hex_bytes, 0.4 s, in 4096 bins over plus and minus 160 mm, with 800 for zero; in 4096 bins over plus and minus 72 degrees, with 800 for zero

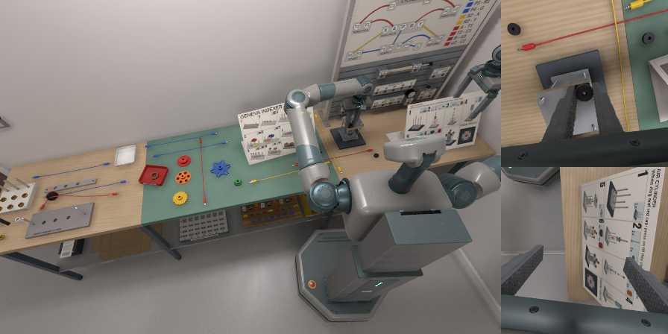R 902 846 880, 0 100 0, -2 0 100, 128. L 461 1034 980, 0 100 0, -100 0 -8, 25. Base. Camera 1192, -7 82 57, 100 8 0

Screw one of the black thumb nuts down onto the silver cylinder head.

80080080080080080000F8008008008028029FDAF2800800800
